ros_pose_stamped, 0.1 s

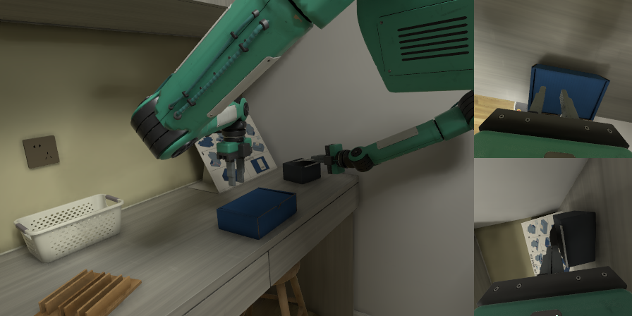R 676 -399 99, 99 -1 -12, -12 1 -99, 0. L 595 69 139, 3 2 -100, 24 -97 -1, 30. Base. Camera -140 622 412, 78 -59 -22, -62 -78 -8
right_pose: {position: {x: 0.6758, y: -0.3992, z: 0.0995}, orientation: {x: -0.524, y: 0.534, z: -0.469, w: 0.469}}
right_gripper: {position: 0.0001}
left_pose: {position: {x: 0.5952, y: 0.0687, z: 0.1393}, orientation: {x: -0.993, y: -0.118, z: -0.014, w: 0.008}}
left_gripper: {position: 0.0303}
base: {forward: 0.0000, left: 0.0000, turn_left: 0.000}

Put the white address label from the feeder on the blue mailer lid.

right_pose: {position: {x: 0.6839, y: -0.3988, z: 0.1194}, orientation: {x: -0.537, y: 0.542, z: -0.455, w: 0.459}}
right_gripper: {position: 0.0000}
left_pose: {position: {x: 0.5954, y: 0.0686, z: 0.1393}, orientation: {x: -0.993, y: -0.118, z: -0.014, w: 0.008}}
base: {forward: 0.0000, left: -0.0001, turn_left: 0.000}
